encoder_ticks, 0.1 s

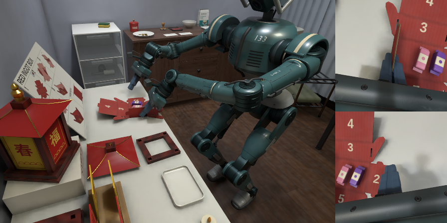R joints 42 51 -37 111 -138 81 40, 545 -287 55, 60 -1 -80, 0 -100 1, 0. L joints 78 4 -93 79 -139 64 67, 573 -99 18, 62 -22 -75, -34 -94 -1, 1. Torso joints 277. Base. Camera 878 605 534, -44 -71 -55, -86 51 2
2520,2632,1623,3312,480,2974,2502,0,2938,2093,992,2950,472,2780,2808,1,277,0,0,2048

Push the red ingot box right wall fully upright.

2516,2606,1614,3340,404,3041,2627,0,2935,2091,990,2945,472,2776,2807,0,277,0,0,2048
